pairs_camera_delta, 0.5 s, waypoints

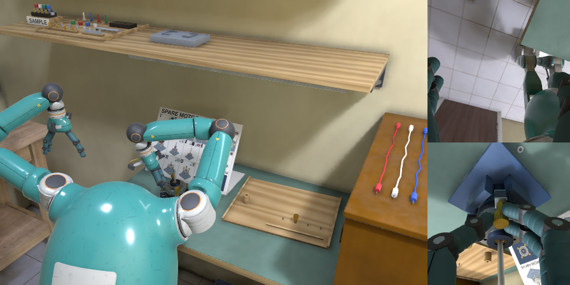R -200 154 1513, 30 80 52, -29 -44 85, 8, tips 0 -13 145, 12 11 146, -12 13 146. L -563 34 1497, 0 89 46, 98 10 -20, 126, tips 0 75 145, 12 -74 147, -12 -74 147. Camera 1815, 0 -89 -46

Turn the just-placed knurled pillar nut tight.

R: position x=-2 y=+0 z=+1 rotation rx=+19.6 ry=+52.5 rz=+33.6 grip=-8 thumb thumb_x=+0 thumb_y=+10 thumb_z=-4 index index_x=+0 index_y=-7 index_z=-3 middle middle_x=+0 middle_y=-7 middle_z=-3 | L: position x=+0 y=+0 z=+0 rotation rx=+0.0 ry=-0.1 rz=-0.1
